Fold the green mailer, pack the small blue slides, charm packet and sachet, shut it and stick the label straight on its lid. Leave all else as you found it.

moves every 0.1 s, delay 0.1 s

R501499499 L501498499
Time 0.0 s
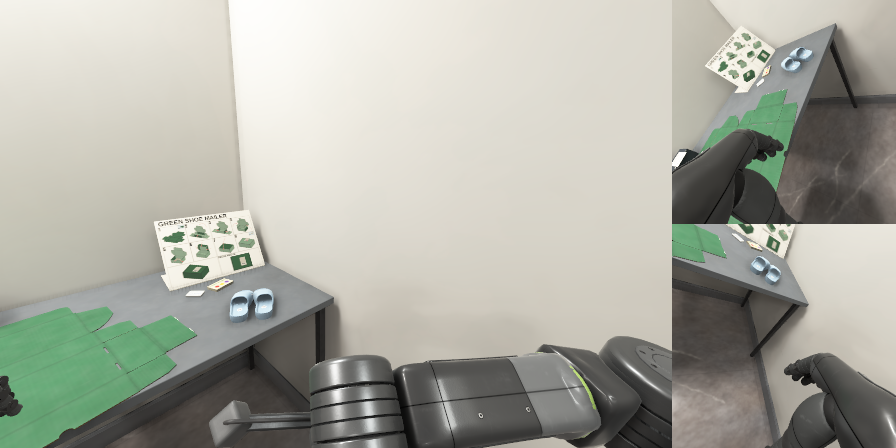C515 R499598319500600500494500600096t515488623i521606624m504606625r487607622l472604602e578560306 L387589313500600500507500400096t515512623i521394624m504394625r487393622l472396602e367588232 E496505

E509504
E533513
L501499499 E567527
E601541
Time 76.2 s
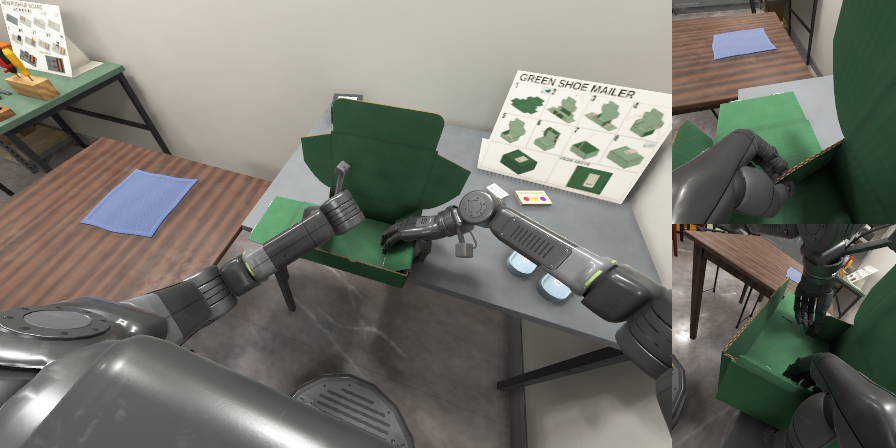C553 R542652341491599491408495538063t515518624i521596625m504597626r488598621l473594607e603588272 L493649367532584544594477476000t515457623i519444625m503444626r488454619l472447609e437622299 E520551

R501500499500500500500t500505499i500493500m500497500r500498501l499499500
Rt500506499m500497500
Rt500506499i500492500m500496500r500499500l500498501 Lt508464477
Rt501508499i500492501m500496500l500498501
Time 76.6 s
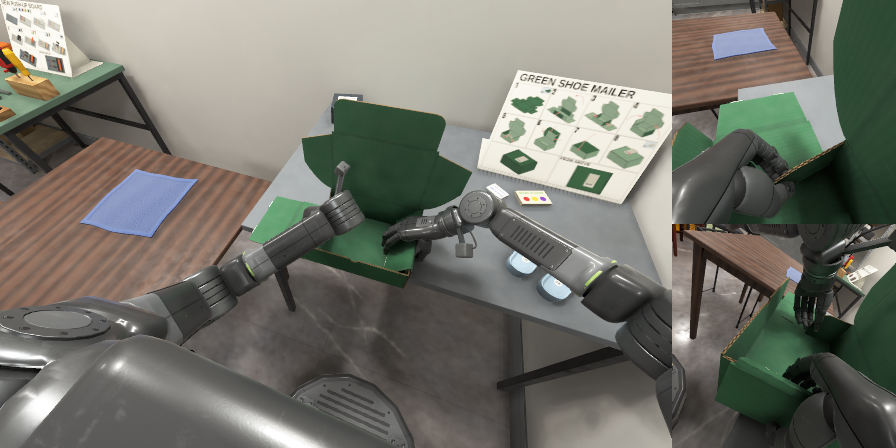C553 R542652341491599491408495538055t515523623i521593625m504594625r488596622l473592608e603588272 L493649367532584544594477476000t515457623i519444625m503444626r488454619l472447609e437622299 E520551

Rt501509499i500491501m500496500
Rt501510499i500491501r500499500l499499500
Rt501511498i500490500m500497500
Rt501513497i500489500m500496500r500498500l500498501
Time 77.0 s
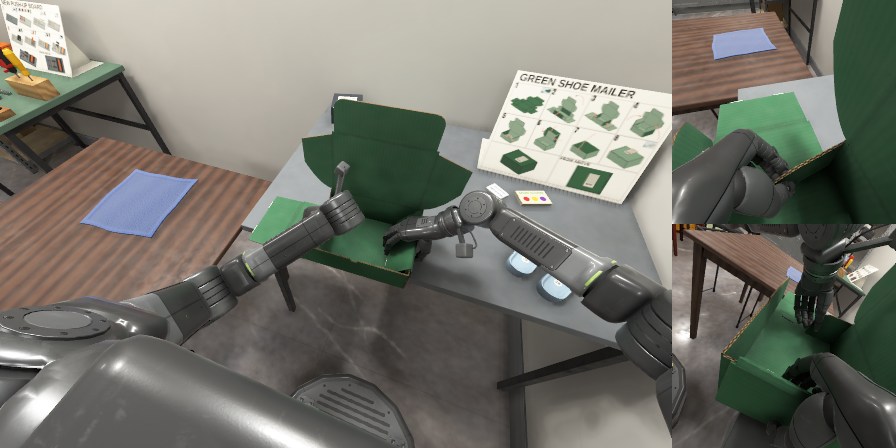C553 R542652341491599491408496538052t516525623i521592626m504591625r488595622l473592608e603588272 L493649367532584544594477476000t515457623i519444625m503444626r488454619l472447609e437622299 E520551

Rt501514497i500488500
Rt501516496m500496500r500498500
Rt501517496i500487500m500496500r500498500
hold
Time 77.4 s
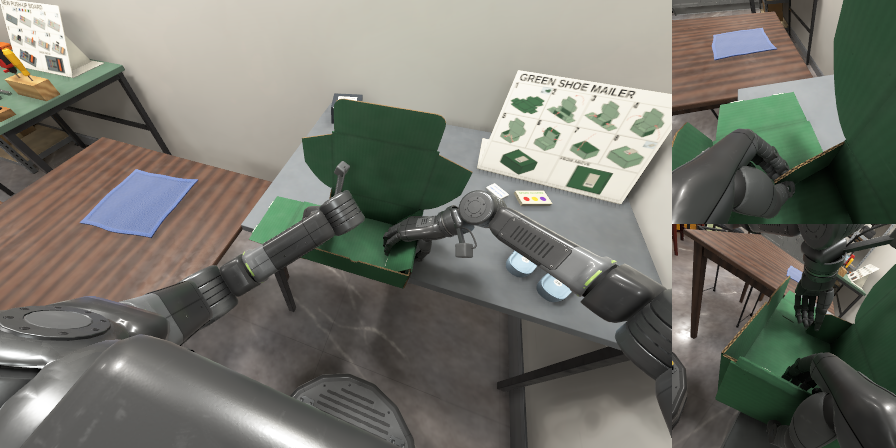C553 R542652341492599490408496538050t516525623i521591625m504590626r488594622l473591609e603588272 L493649367532584544594477476000t515457623i519444625m503444626r488454619l472447609e437622299 E520551

Rt501518495i499486500m500495499r500497500
Rt502520494i499485500m500494499
hold
Rt502522493i500484499r500497500
hold
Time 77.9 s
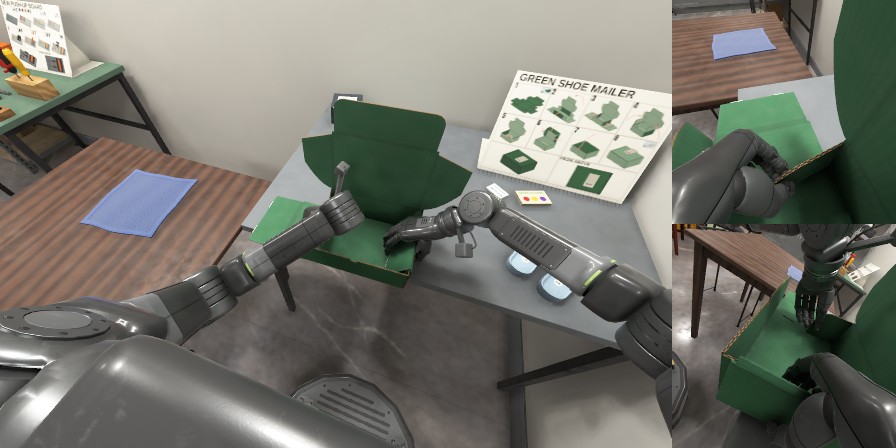C553 R542652341492599490408496538048t516526623i521590625m504589625r488593622l473591609e603588272 L493649367532584544594477476000t516457623i519444625m503444626r488454619l472447609e437622299 E520551

Rt502523492i500483499m500494499r500496500
Rt502524492i499482499m500493499l500498501
Rt502525492 Lt509464477m501515492
Rt502526491i499481499r500496500
Rt502527490m500493499
Rt502528490i500480499r500496500
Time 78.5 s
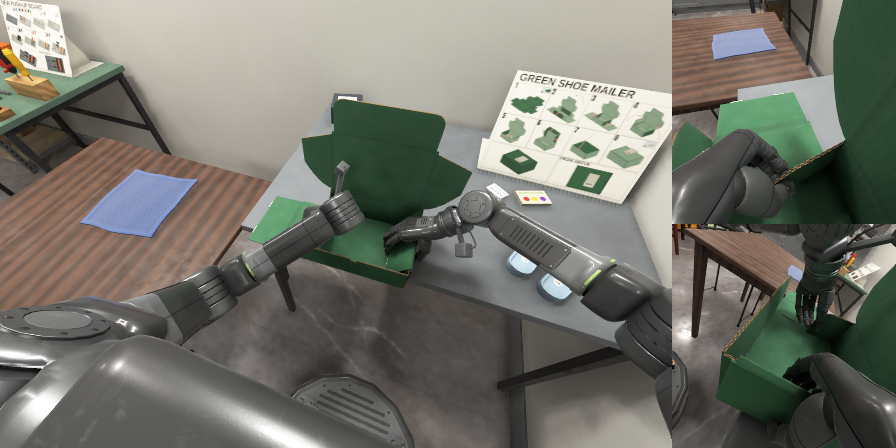C553 R542652341492599490408497538047t516526623i521589625m504589625r487592622l473590609e603587272 L493649367532584544594477476000t515457623i519445625m501444626r488454619l472447609e437622299 E520551

Rt502529489m500492499r500495500
Rt502530489i500479499
hold
R499498499t503532488i499478499m500492499
R499497498
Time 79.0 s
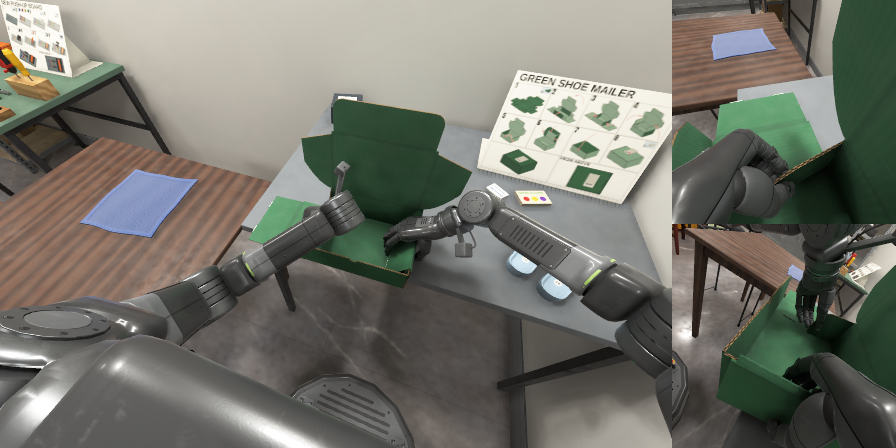C553 R542652341493599490408497538046t516527623i521589625m504588625r487591622l473590609e603587272 L493649367532584544594477476000t515457623i519445624m500444626r488454619l472447609e437622299 E520551

Rt503534486i500477498m500491499r501495500l499500500
R500497498
Rt503535485i500475498m501490499r501494500
hold
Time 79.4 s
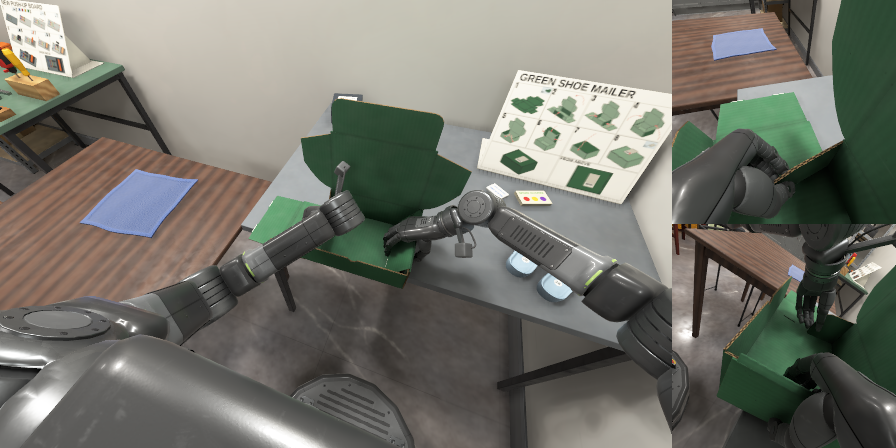C553 R542652340493599490408497538045t516528623i521589625m504588625r488591622l472590609e603587272 L493649367532584544594477476000t515457623i519445625m500444625r488454619l472447609e437622299 E520551

Rt503535484i499474497
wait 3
Li501519491m504516492
hold
hold
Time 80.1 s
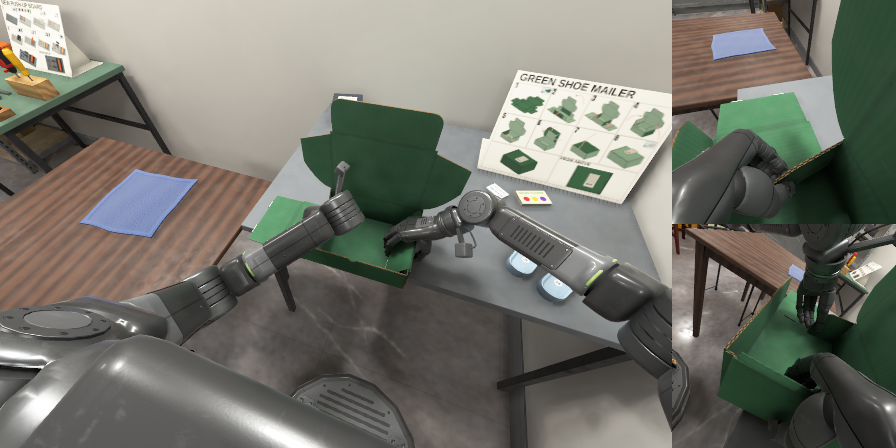C553 R542652340493599490408498538045t516529623i521589625m504588626r488591622l473590609e603587272 L493649367532584544594477476000t515457623i517445624m500444626r488454619l472447609e437622299 E520551

Lt510463477i503518492m505516491
hold
hold
hold
hold
Rt502534485m500489498l501500500
hold
hold
hold
hold
hold
hold
hold
hold
Lt508463477m505517490
hold
hold
hold
hold
hold
Rl499500500
hold
hold
hold
hold
hold
hold
Rt501534486r500493500l500502499
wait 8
Lt507463477i503517492m505518489
hold
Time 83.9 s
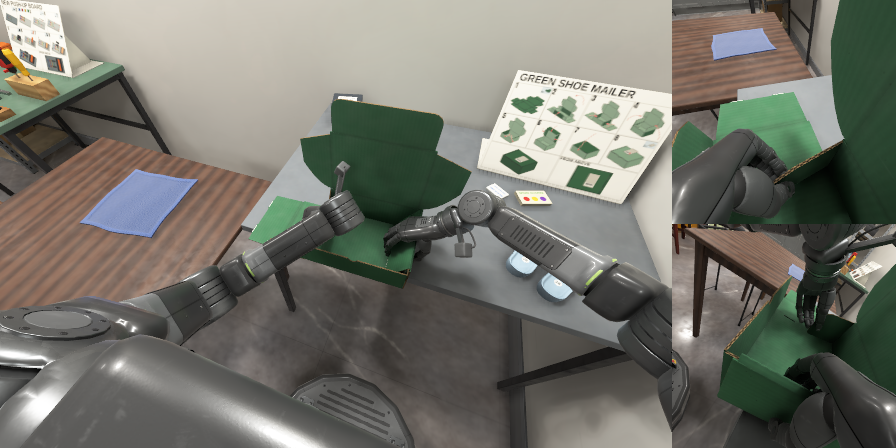C553 R542652340493599489408498538045t515528623i520589625m504588626r487591622l473590609e603587272 L493649367532584544594477476000t515457623i517445624m501444625r488454619l472447609e437622299 E520551

hold
Li500519492m504518490
hold
Li498520491
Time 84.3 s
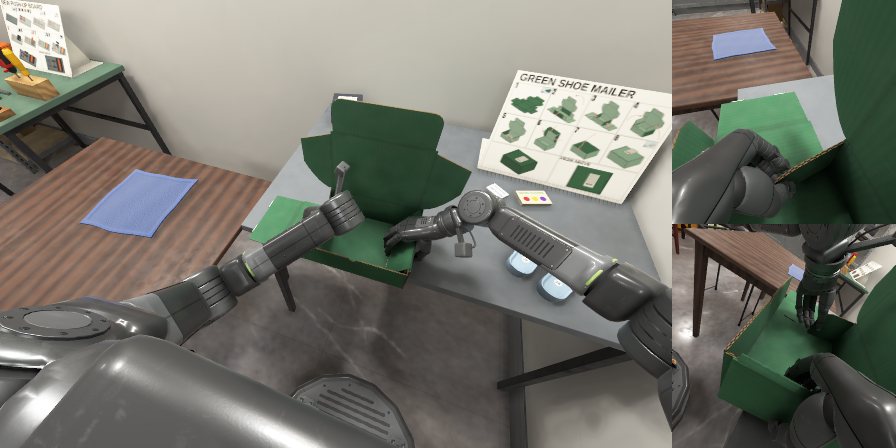C553 R542652340493599489408498538045t515528623i520589625m504588625r487591622l473590609e603587272 L493649367532584544594477476000t517457623i523445625m502444625r488454619l472447609e437622299 E520551

Li495521489m503517490
hold
Ri501474497m501490498l499503499
Lt505463477i498520490m501516491
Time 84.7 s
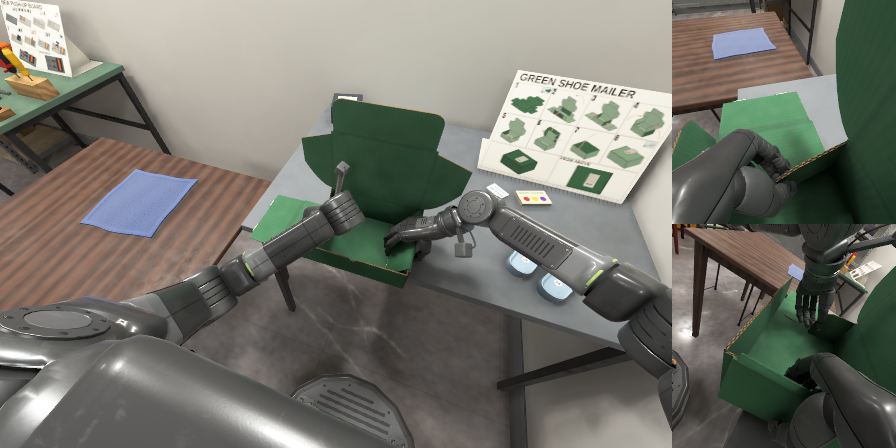C553 R542652340493599489408498538045t515528623i520589625m504588625r487590622l473590609e603587272 L493650367532584544594477476000t517457623i522445625m505444625r488454619l472447609e437622299 E520551

hold
Rl500498501
R500498500t501522493i500484500m500494499r500496500l500498501 Li500518492m505519489
R500497502502499504500t500504499i500497500m500499500r500499500l501500500
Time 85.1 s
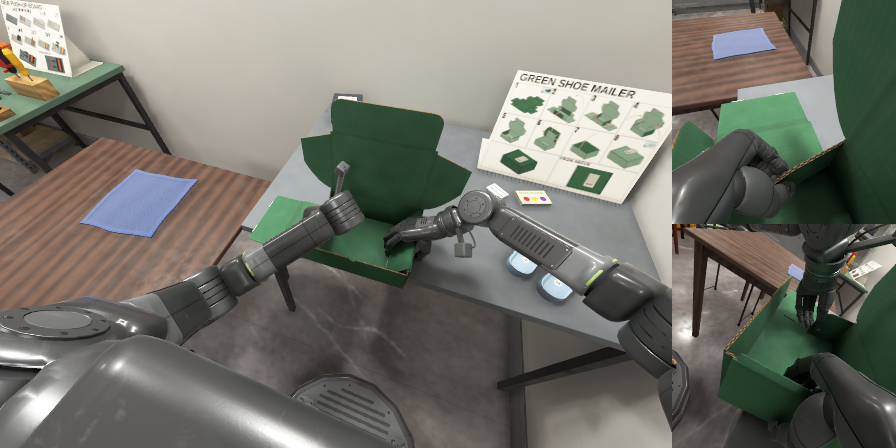C553 R542652340493599489408498539045t515528623i521588625m504588625r487590622l473590609e603587272 L493649367532584544594477476000t516457623i519445625m500444625r488454619l472447609e437622299 E520551

R500497503503499505500t500499500i500501500m500501500r500501500l500501499
Ri500501500m500501500r500502500l500503499 Li498521490m501516491
Rt500501500i500501500m500501500r500502500l499503499
Rt500501500i500501500m500501500r500502500l499504499 Lm499514493
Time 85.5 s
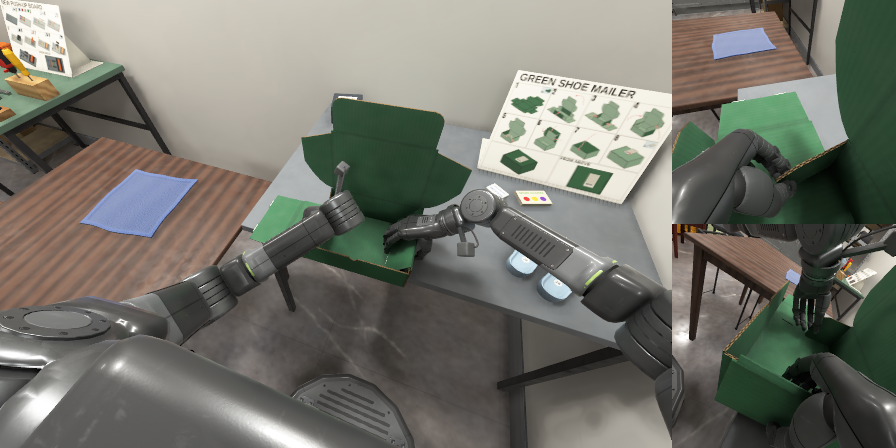C553 R542651341490599491408494537053t515523624i521592625m504590626r487593622l473591609e603588272 L493650367532584544594477476000t518457623i521445625m509444625r488454619l472447609e437622299 E520551

Rt500502499m500501500 Lt505463476i499519490m495512494
Rt499497500l500499500
Rt500503500i500495501m500498500l500496501 Lt507463477i500519491m498514493
Rt501511499i500492501m500496500r500498500 Lt509463477i502517492m500516492
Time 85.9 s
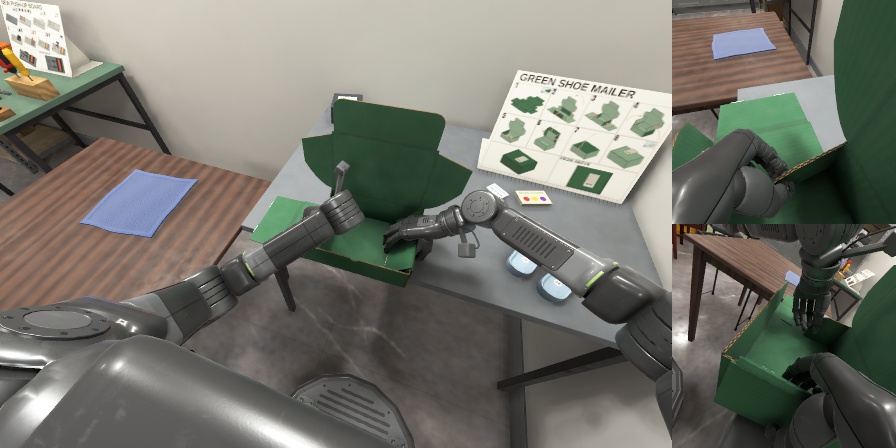C553 R542651341489599492408493538057t515520624i521593625m504592626r487595622l473591608e603588271 L493649367532584544594477476000t515457623i518445625m504444625r488454619l472447609e437622299 E520551

Rt502521495i500488500m500493499r501497500l499501500
Rt502523494i499489500m500494499r501497500 Li499520490m502517491
Rt501517496r500497500l499502499 Li497521489m504518490
R499498499t500507499i500493500m500496499
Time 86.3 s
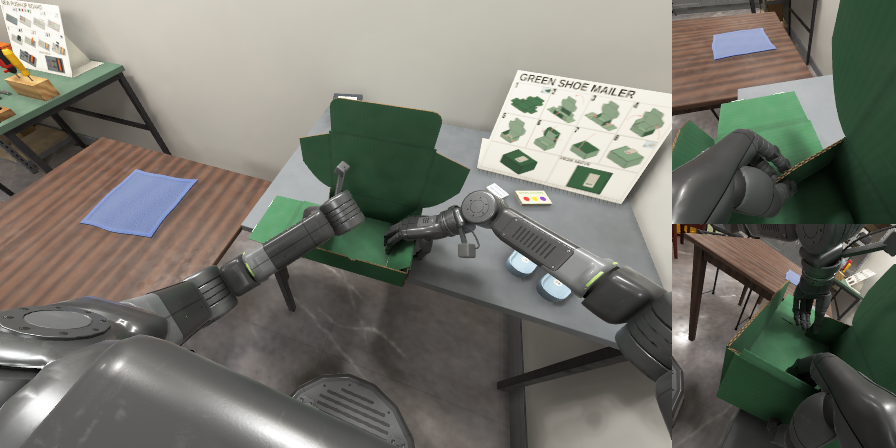C553 R542651341490599491408493537045t516528622i521589626m504589626r488592622l472590609e603588271 L493649367532584544594477476000t518457623i522444625m500445625r488454619l472447609e437622299 E520551

Rt500504500l500499500
Rt501517495i500486499m500491499r500496500l500497501 Lm502515491
Rt503533487i499478498m500487498r500495500l500496501 L500499499
Rt503536484i499477498r501494500
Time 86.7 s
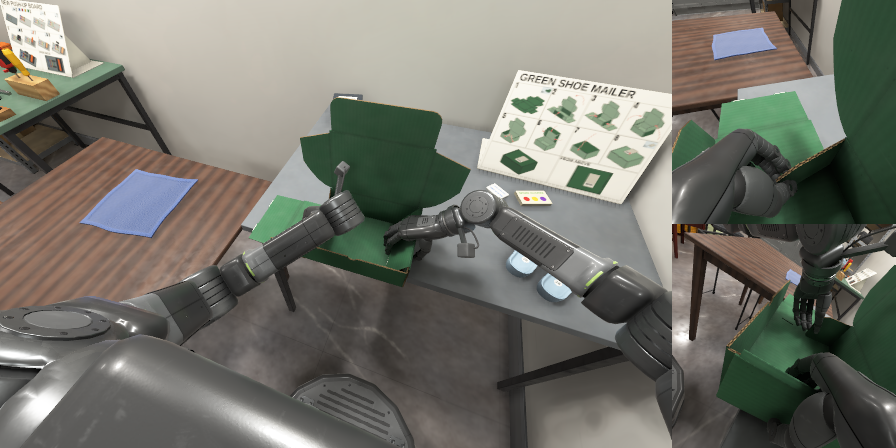C553 R542651341490599491407494537044t516528623i521587626m504587625r487590622l472588609e603588271 L493649367532584544594477476000t518457623i522445625m502445625r488454619l472447609e437622299 E520551

Rt503535485i499475497m501486498r501494500 Lt506463476i498521490m504517490
Rm501486497r500494500l500499500
Rt502532486r500494500
Rl500499500 Li499520490m501515492
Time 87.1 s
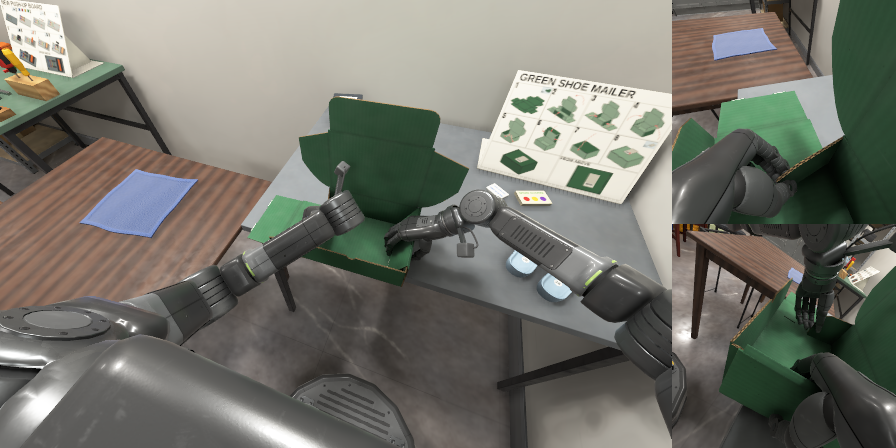C553 R542652341491599491407495537038t517532622i521585626m504585626r488588622l472585610e603588272 L493649367532584544594477476000t518457623i520444625m504445625r488454619l472447609e437622299 E520551

hold
hold
Li496523488
hold
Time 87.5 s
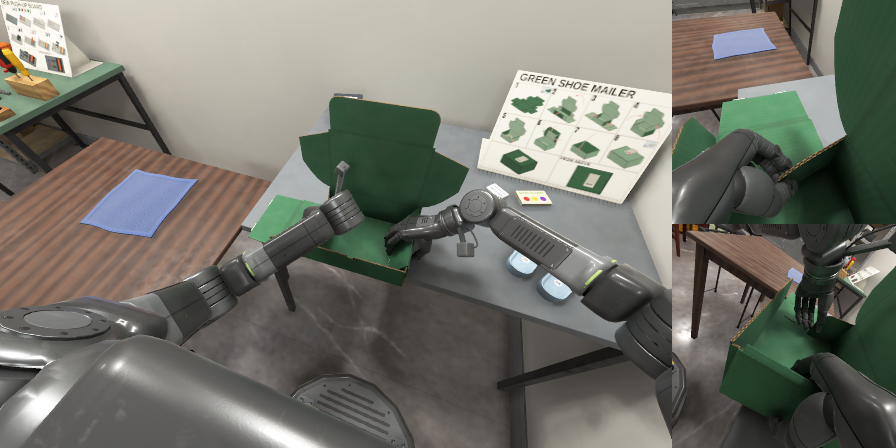C553 R542652341491599491407495537038t517532622i520585626m504585626r487587622l472585610e603588272 L492649367532584544594477476000t520457623i524444625m504445625r488454619l472447609e437622299 E520551

R499496500
Li498522489
hold
hold
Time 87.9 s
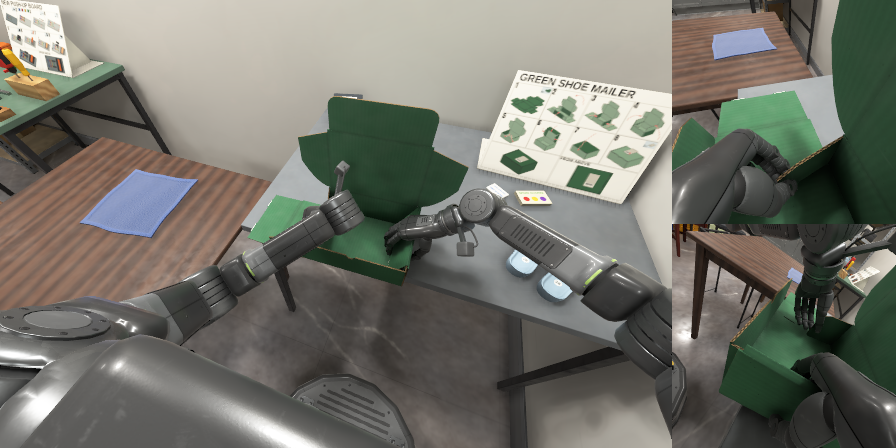C553 R542651341491599491407495537038t516531622i520585626m504585626r487587622l472585610e603587272 L493649367532584544594477476000t519457623i521444625m504445625r488454619l472447609e437622299 E520551

Rt500520493i500486499m500492499r500497500 L500501499
R500495500t500503499i500498500m500499500r500499500 L500503499
R501492499502501506500t500499500i500501500m500501500r500501500l500501500 L500504499
R502488498503500509500i500501500m500501500r500501500l501499500 L500505498
R505486498504500511500t501500499i500502500m500501499r500502500l500502500 L500506498
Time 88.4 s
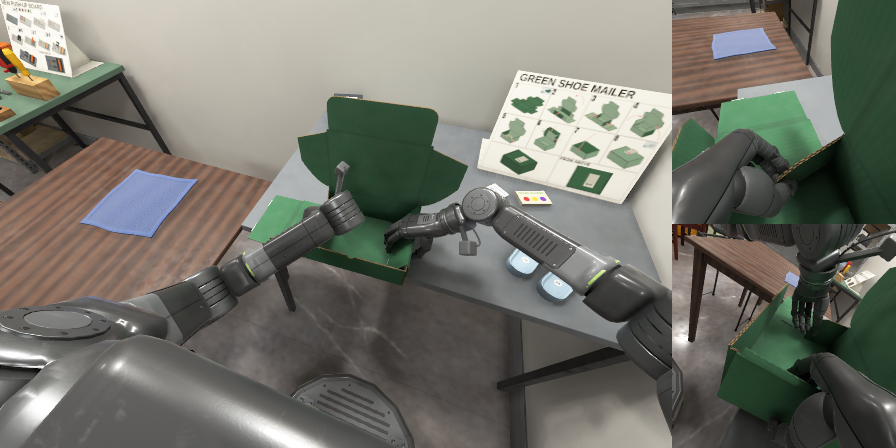C553 R542649341487599492408491537044t516528623i521586626m504588626r487588622l472585610e603588272 L493650367532584544594477476000t519457623i521444625m504445625r488454619l472447609e438622299 E520551

R505485498504500512500t500499500i500503500m500502500r500503500l500504500 L500506499
R505484498504500512500t500488501i500507500m500506499r500507500l500508498 L500507499
R504485498504499512500t499481502i500507500m500506500r500505500 L499508499t504463477i499521490m501515493
R505484499504499512500t499483501m500505499r500502500l500502499e506505489 L499509499
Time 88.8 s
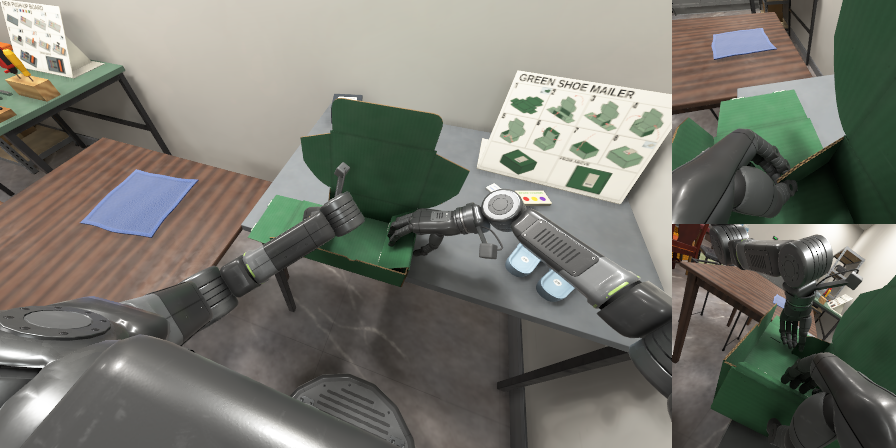C553 R543643341471596498410474536055t516522623i521592626m504593626r487593622l472591609e607591267 L493650367532584545594477476000t519457623i521444625m504445625r488454619l472447609e437622299 E520551

R505485499504500512500t499489501i500500499m500501500r500498500l500499501e505505490 L499510499
R505486499504500511500i500498499m500497500r500496500l500497501 Lt503463477m503512494
R505488498503499509500i500496499m500495500r500496500l500497501 L499511498
R508491498i500496500m500495500r500496500l500499500
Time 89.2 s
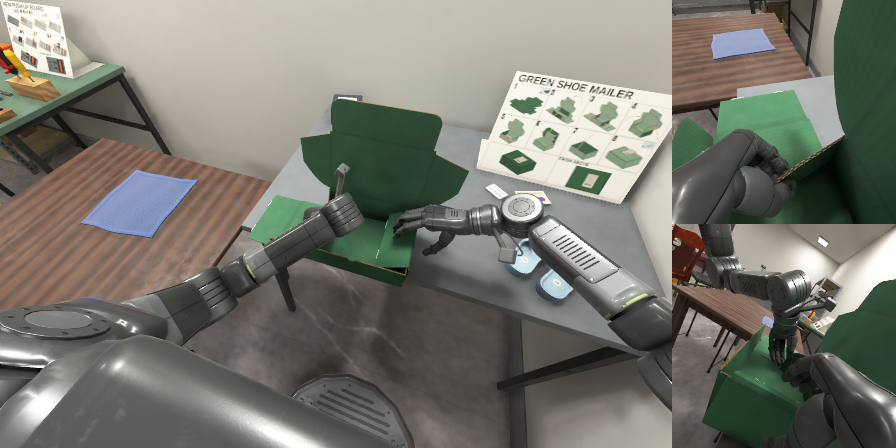C553 R545637341456590503416457533070t515508625i521593625m504594625r487592622l473589609e609593263 L493650368532583545594477476000t518457623i520444625m504445625r488454619l472447609e437622300 E520551

R511495497i500496500m500495500r500496500l499503499 L499511499
R513498497499500499500i500496500m500496500
R512498497499500498500m500497500
R508498499
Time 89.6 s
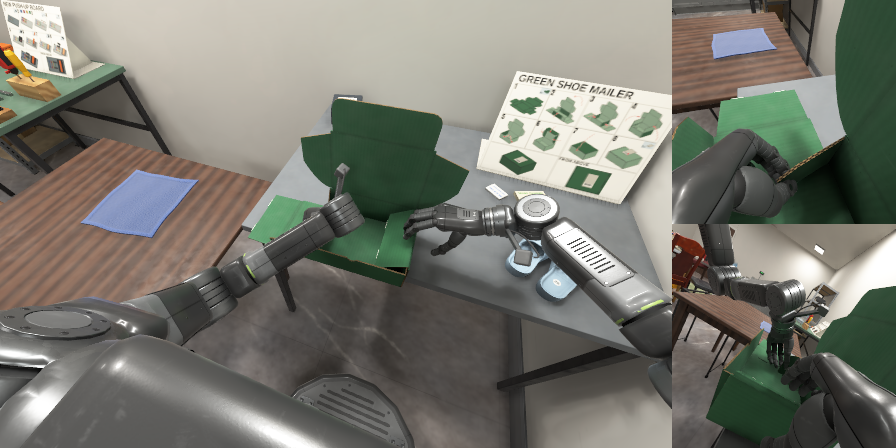C553 R549635340454589504417456532066t515507625i521588625m504588625r487588622l473587610e611594260 L493650368532583545594477476000t519457623i520444625m505444625r488454619l472447609e437622300 E520551

R502500500
R499504501
R499508501
R499509501
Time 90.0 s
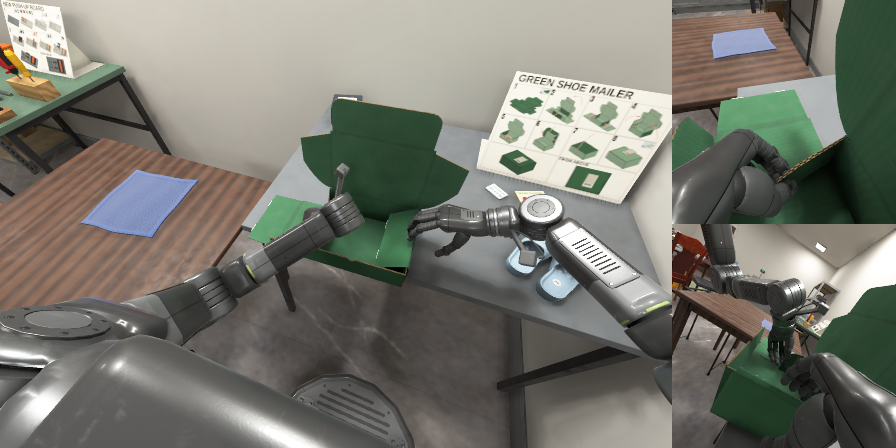C553 R551635339455589503416457533064t515507625i521587625m504587625r487587622l473588610e611593260 L493650368532583545594477476000t519457623i520444625m505444625r488454619l472447609e437622300 E520551

R499510501
R500510501
R500511501
R500510501m500498500r500499500
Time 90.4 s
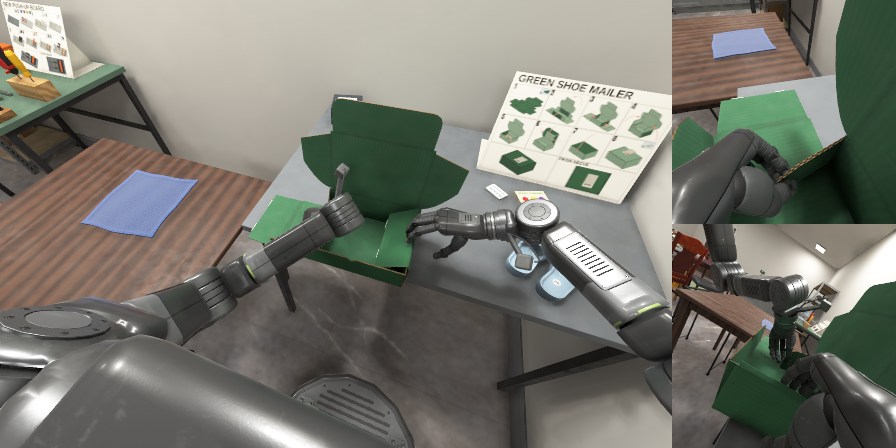C552 R551638340455589504416456532066t515507625i521588625m504589625r487588622l473588610e610595260 L493650368532583545594477476000t519457623i520444625m505444625r488454619l472447609e437622300 E520551

Ri500498501
Rm500496501r500497500
R500508500498500498500m500495501
R500507500t500501500i500499500m500499501r500499500l500500499
R498503499498501498500t500507500i500501500r500501500l500494500
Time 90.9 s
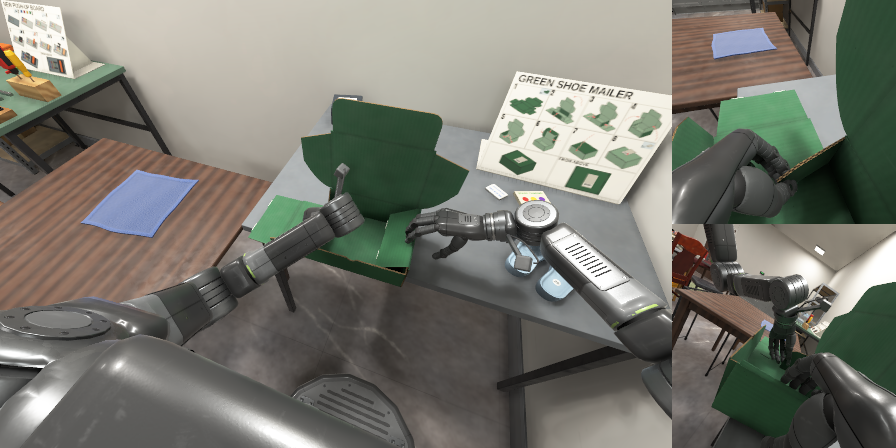C552 R551639340454589504417455532066t515507625i521589626m504589625r488589622l473588609e610596260 L493650368532583545594477476000t519457623i520444625m505444625r488454619l472447609e437622300 E520551

R496498499t500502500i500499500r500499500l500498500
R494494498498502498500t500505500i500496500m500497500e507493498
R493491499t500504500i500495500m500496500l500501499
R490495503499501498500t500506499i500495500m500496499r500499500l500499499
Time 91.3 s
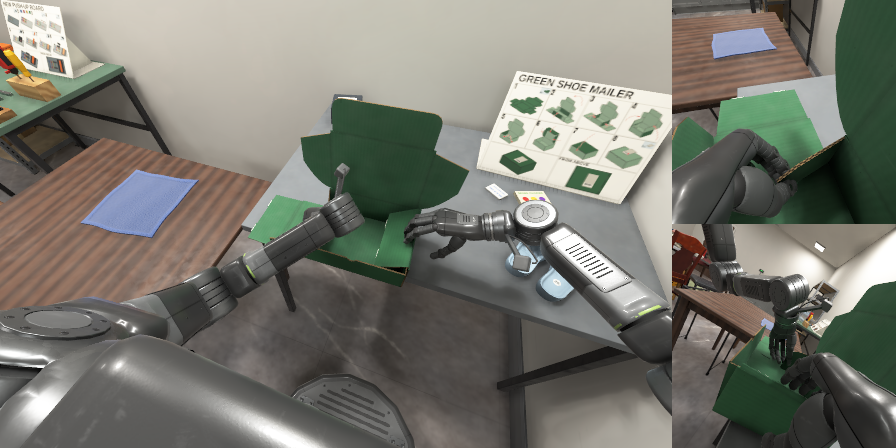C553 R550638339455589504416456533063t515511625i521589625m504589626r488589621l473584610e611594259 L493650368532583545594477476000t519457623i520444625m505444625r488454619l472447609e437622300 E520551

R485501506499500497500t500507499i500495500m500495500r500499500l500497500
R483507507498500494500t500501500r500495500l500497500
R484511507497499492500t500499500i500495500m500495500r500490500l500496500
R486513507496499490500t500499500i500496500m500495500r500495500
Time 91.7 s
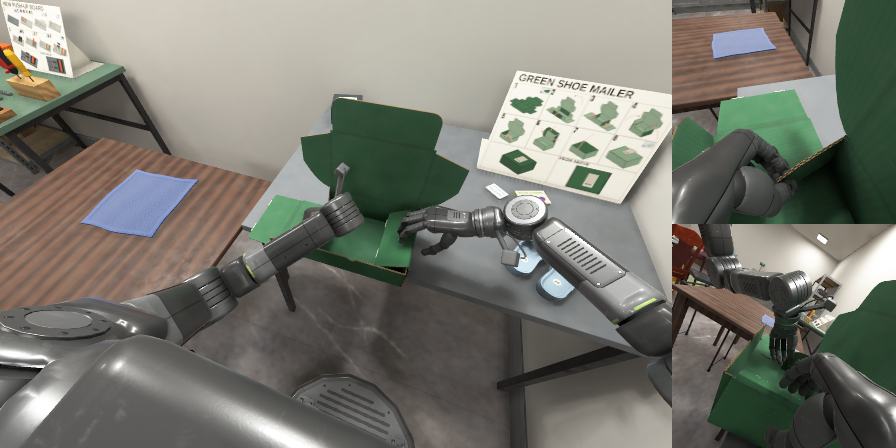C553 R545638340460592502415462535049t515518624i521581625m504583625r488587621l473582609e610593262 L493650368532583545594477476000t519457623i520444625m505444625r488454619l472447609e437622300 E520551

R488515506496498489500i500499500m500498500r500495500
R491516505495498487500t500507500i500497500m500499500r500495500l500498500
R493518504495498485500
R496518503495499486500t500506500i500496500m500498500r500499500l500497500e490489517
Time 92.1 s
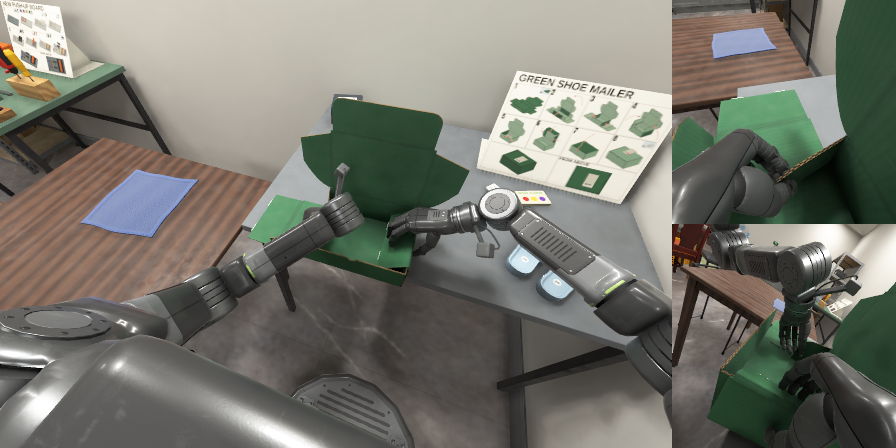C553 R541642342471596497410474535047t515517624i521579625m504581625r488580621l473579609e605590269 L493650368532583545594477476000t519457623i520444625m505444625r488454619l472447609e437622300 E520551

R498519501496499489500t500507499i500497500e491493512
R500518500m500497500
R502517499r500499500
hold
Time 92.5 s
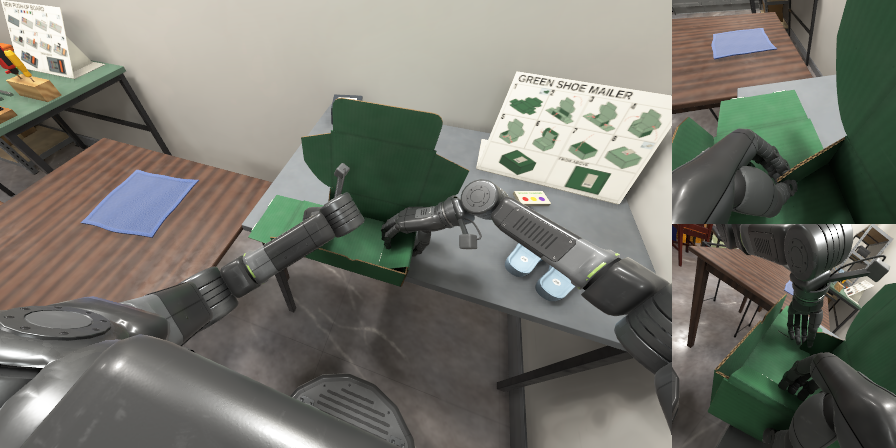C552 R539645344487599493406490534049t516516625i521578625m504582625r488579621l473576609e603586275 L493650368532583545594477476000t519457623i520444625m505444625r488454619l472447609e438622300 E520551

hold
R502518499
R502522499497500496500
R502524499
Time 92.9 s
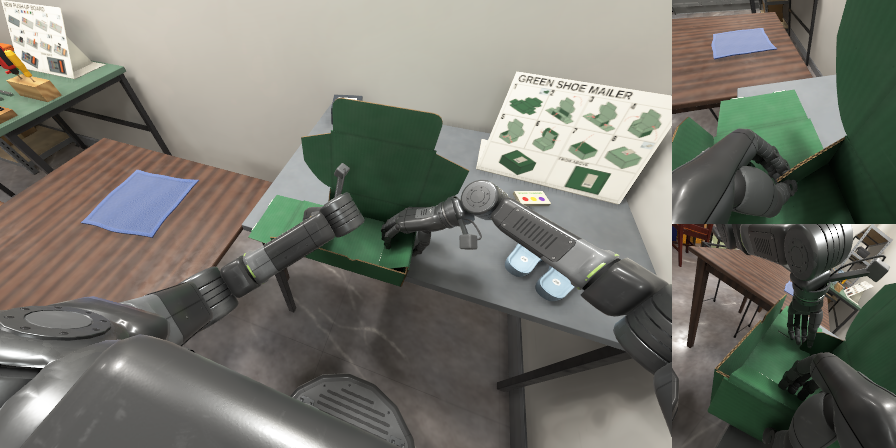C552 R539645344486599493406489534049t516516624i521578625m505582625r488580621l473576609e602587275 L493650368532583545594477476000t519457623i520444625m505444625r488454619l472447609e438622300 E520551

R502523498497500495500t499509499r500499500
R503523498497500495500r500499500
R503524498496500494500
R503524497496500494500
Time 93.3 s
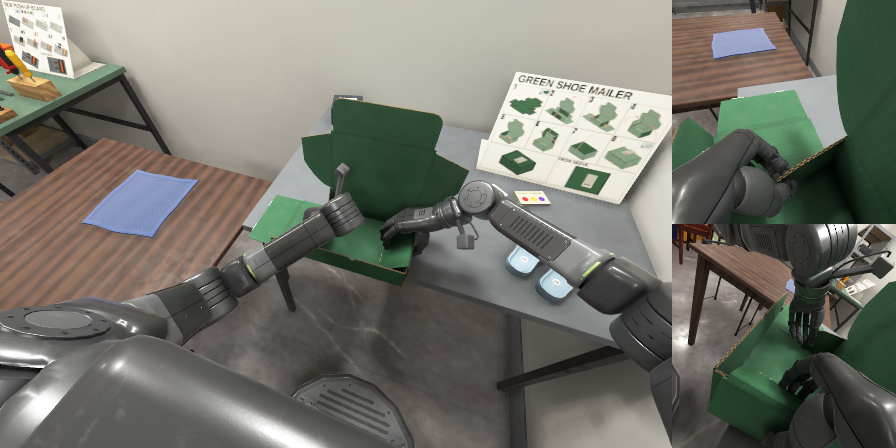C552 R539646344487599493406490534051t516514624i522579625m505583625r488580621l473576609e602587276 L493650369532583545594477476000t519457623i520444625m505444625r488454619l472447609e438622301 E520551

R503522497r499499501
hold
R504521497496500495500
R504520497r500499500
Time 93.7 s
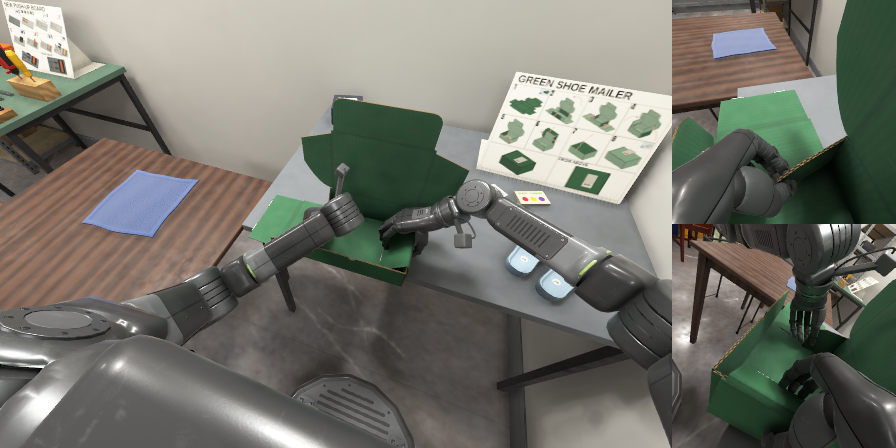C552 R539647344489599493406492533053t516513624i522579625m505584625r488581621l473576609e601586276 L493650369532583545594477476000t519457623i520444625m505444625r488454619l472447609e438622301 E520551

hold
R504520497497500496500
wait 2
R504514497t500506500i500498500m500497500
R505508496t500499500i500499500m500499500r500499500
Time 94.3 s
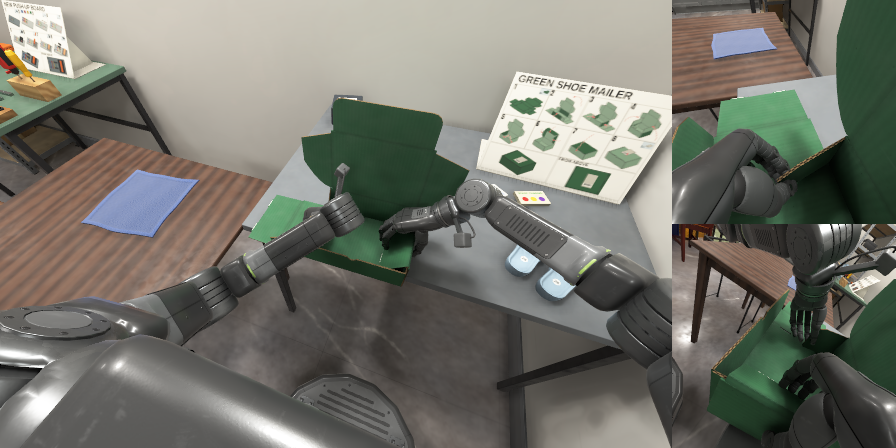C552 R539647344490599492406493533053t516513624i522579625m505584625r488582621l473576609e601586276 L493650369532583545594477476000t519457623i520444625m505444625r488454619l472447609e438622300 E520551

R507501496498500499500i500501500m500501500r500501500l500501500
R509495495499500503500t500498500i500501500m500501500r500501500l500502500
R513489493501501508500t500497500i500501500m500501500r500501500l500503500
R516484492503502513500t500496500m500501500r500501500l500504500
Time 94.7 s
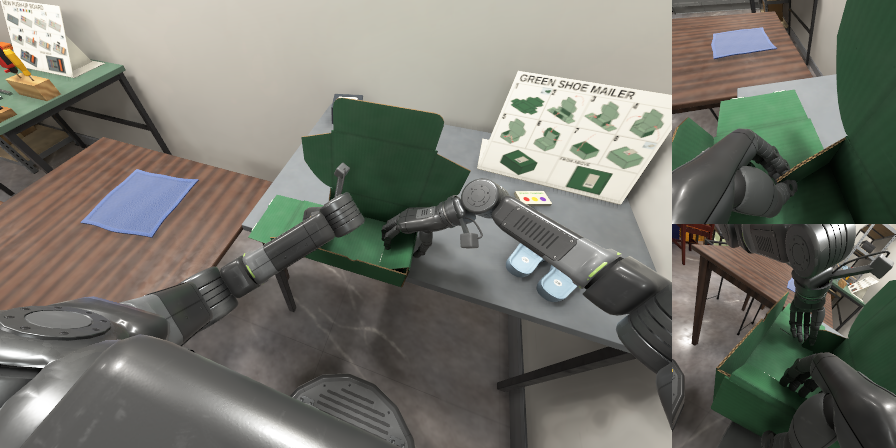C553 R540644342487599491406491533058t516512624i522584625m504587625r487585622l473578609e603586274 L493650367532583545594477476000t519457623i520445625m505444625r488454619l472447609e438622299 E520551

R520483492504502515500t500496500i500501500m500503500r500503500l500504500
R522485492504502515500m500502500
R522488492504502513500m500499500r500501500
R521492492504502512500m500497500
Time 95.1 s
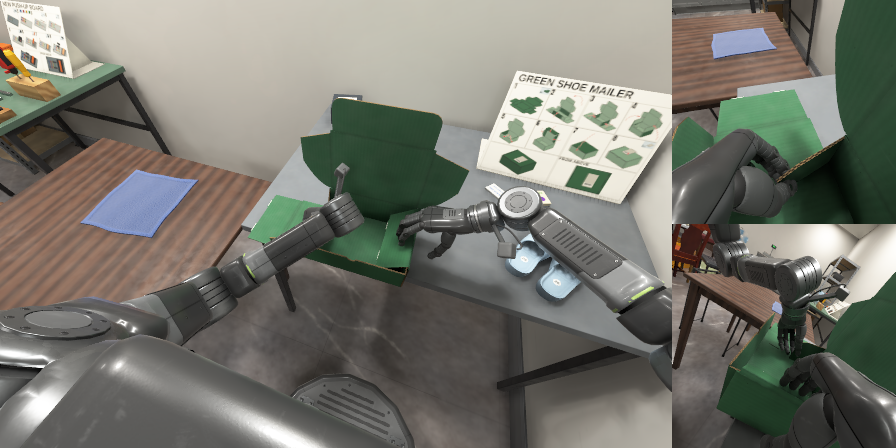C553 R548638339467595498411470535063t516508624i522585625m504589625r487587622l473582609e610589264 L493650368532583545594477476000t519457623i520444625m505444625r488454619l472447609e437622299 E520551

R519496493504501511500e509507482
R517501494503501509500
R513505496501501506500
R509506498500500504500t500499500l500501500
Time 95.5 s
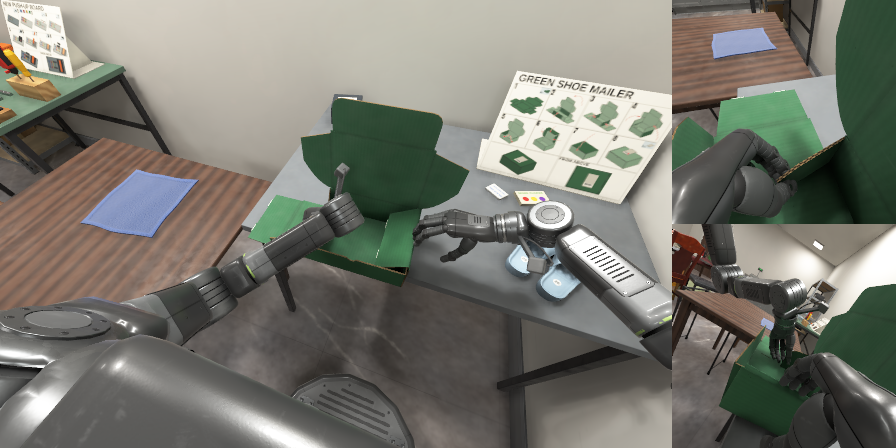C553 R555636336454589504417456535064t516508624i522585625m504589625r487587622l473582609e614593256 L493650368532583545594477476000t519457623i520444625m505444625r488454619l472447609e437622300 E520551

R503503500500500502500i500501500l500505500
Rt499499500l500506500
Ri499501500l500505500
Rt499500500
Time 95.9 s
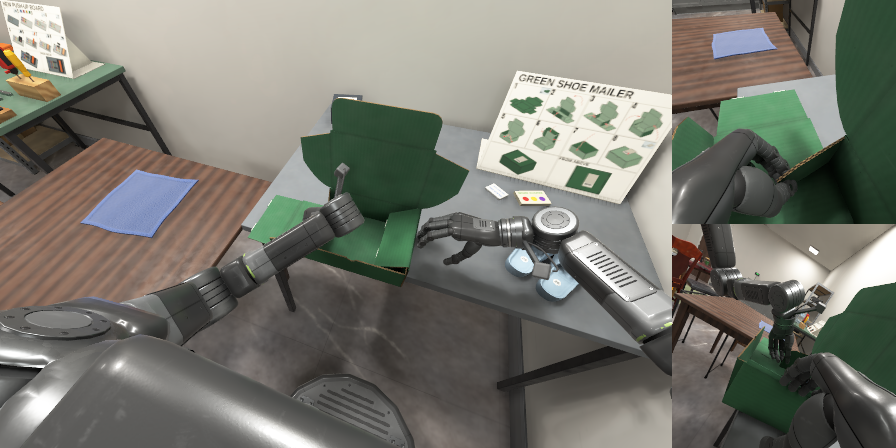C553 R556637336452588504418454535064t516507624i522586625m504586625r487587622l473588609e614594255 L493650368532583545594477476000t519457623i520444625m505444625r488454619l472447609e437622300 E520551

hold
hold
R499502502
R499503503
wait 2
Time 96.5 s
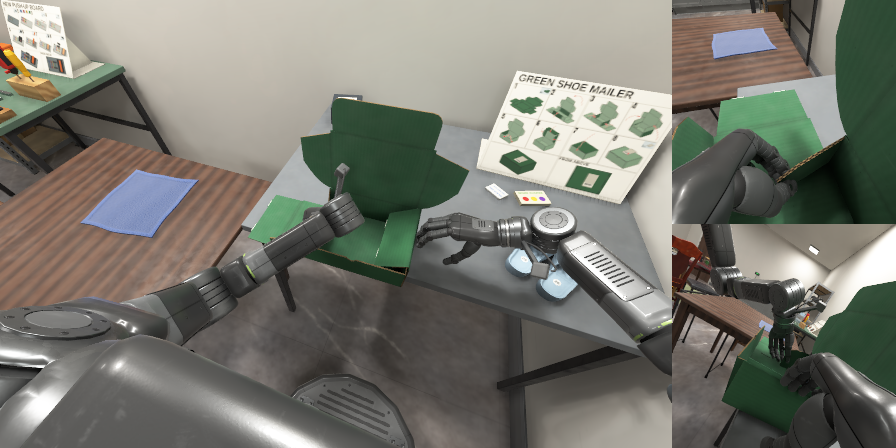C553 R556638336452588504418454535064t515507624i521586625m504586625r487587622l473589609e614594255 L493650368532583545594477476000t519457623i520444625m505444625r488454619l472447609e437622300 E520551

hold
R497501502501500501500
R492504504502500503500
R489507505502500503500
R489510505m500501500
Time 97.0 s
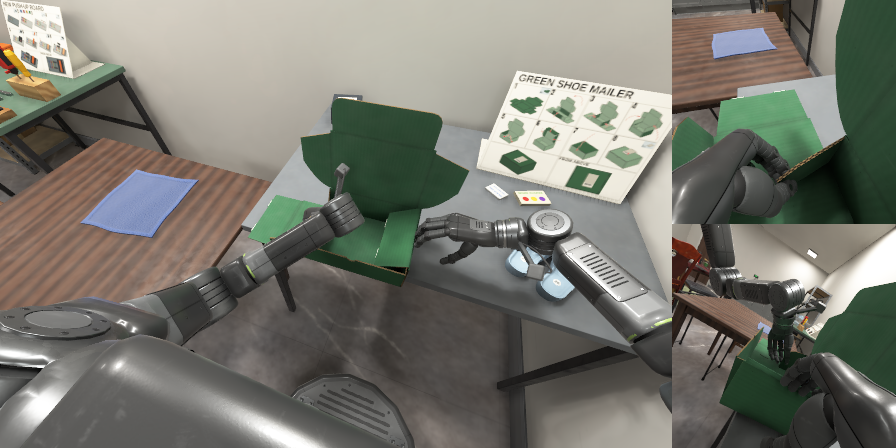C553 R555639337451587505419452534064t515507624i521586625m504586625r487587622l473589609e613596255 L493650368532583545594477476000t519457623i520444625m505444625r488454619l472447609e437622300 E520551

R488515505500500500500i500502501m499503501
R489517504i500503501m499504501
R489519503m499504501
R489520502m499503501
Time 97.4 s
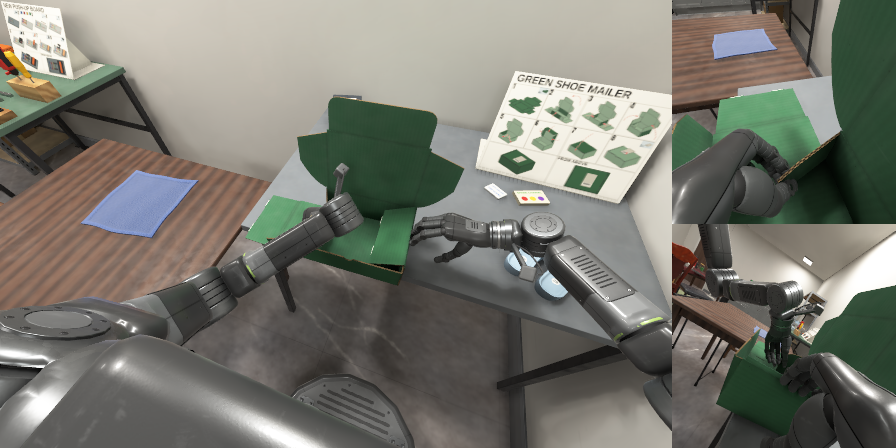C552 R552640339447584508422447533064t515507624i522587625m504586625r487587622l473589609e610598257 L492650369531583546595478476000t519457623i520444625m505444625r488454619l472447609e437622300 E520551

R489520502
R491518502i498497501m500499500
R491518502i497495501
Ri497494501
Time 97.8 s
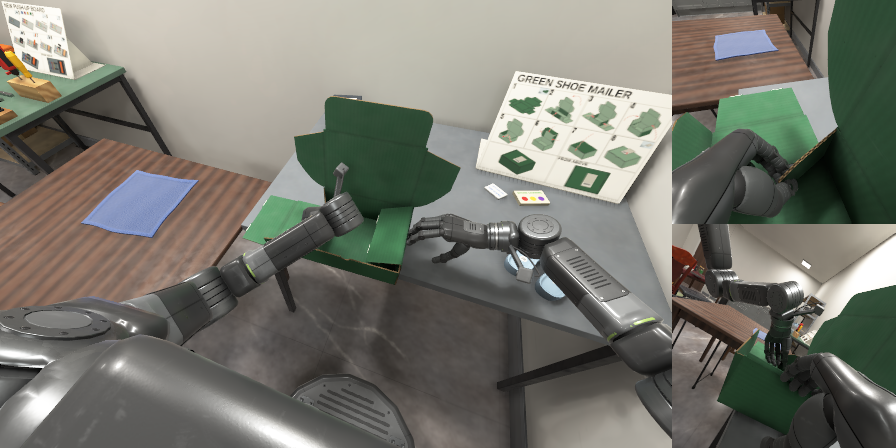C552 R552641339445583509423446532067t515507624i523592625m503588626r487587622l473589609e608599257 L491650369530584546595478477000t520456623i520443625m505444625r488454619l472447609e437622301 E520551

Ri496493502
Ri496491502
R490518502
R490519502i496490501
hold
Ri495490500
Ri495489500
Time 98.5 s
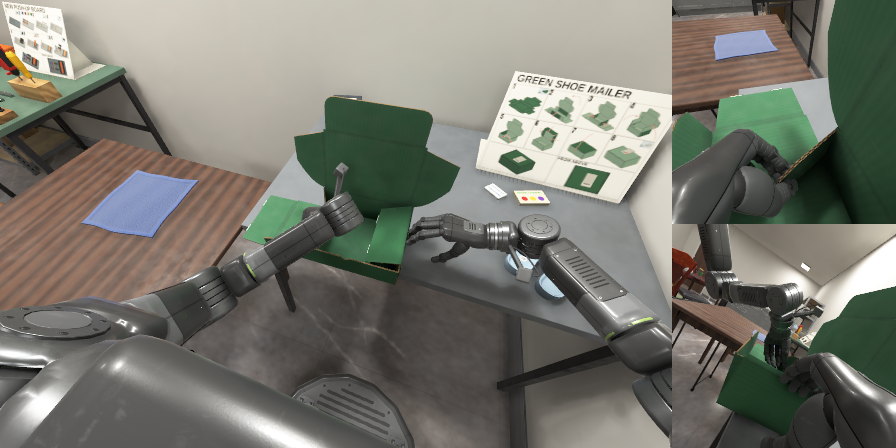C552 R551641340444582509423445532066t515507624i522590626m504587626r487587622l473589609e608600258 L491650369530584546595478477000t520456622i520443625m505444625r488454619l472447609e437622301 E520551

hold
Ri496489501
R494517502496501492500i496489501
R496512500495501490500i496488501
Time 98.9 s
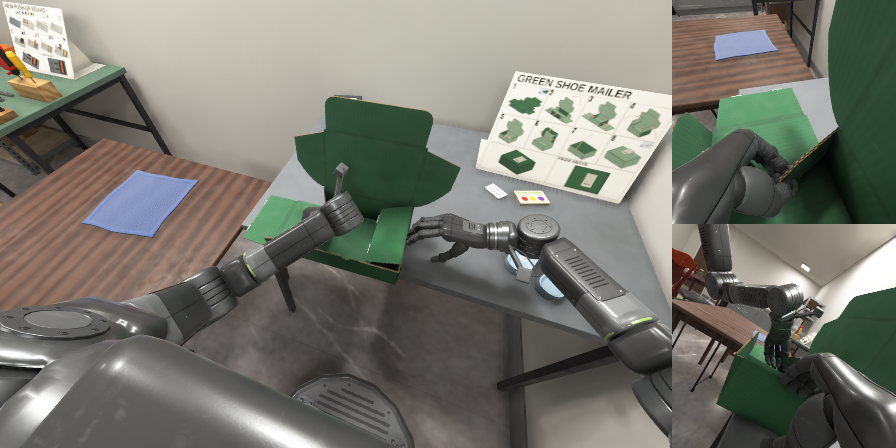C552 R551640340444582509423444532065t515507624i521589625m504587626r487587622l473589609e608600258 L492650369530584546595478477000t520456622i520443625m505444625r488454619l472447609e437622301 E520551

R498506500494500489500
R501502499494500489500i497487500
R503498499495500489500
R505494498496501490500
